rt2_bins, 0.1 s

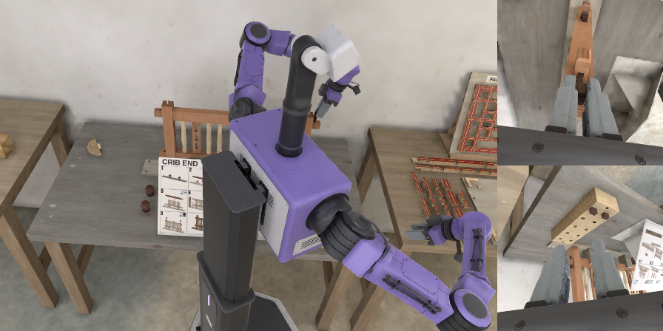R 463 -193 252, -16 63 -76, -97 -26 -1, 28. L 440 338 369, -24 13 -96, -50 -87 0, 13. Base. Camera -439 -608 1276, 38 61 -69, 88 -47 7

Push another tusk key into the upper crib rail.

0 128 128 128 128 128 128 180 128 128 124 128 128 128 255 128 128 128
